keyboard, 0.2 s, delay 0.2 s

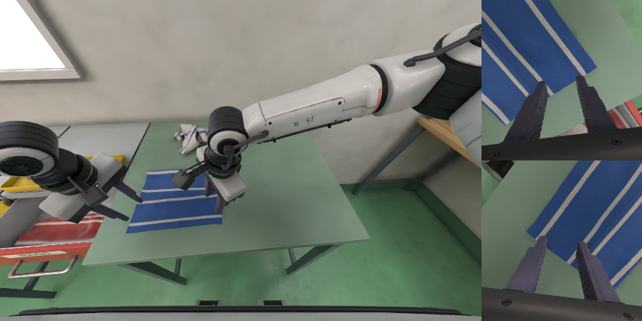R -75 410 219, -21 98 6, -57 -17 80, 43. L -302 412 197, 0 99 14, -39 13 -91, 42. Base. Head 0 48. Camera 1314, 0 74 67, 100 0 0

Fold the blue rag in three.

R> f8 s10 q5 l4 L> d1 f9 s10 k3 e5
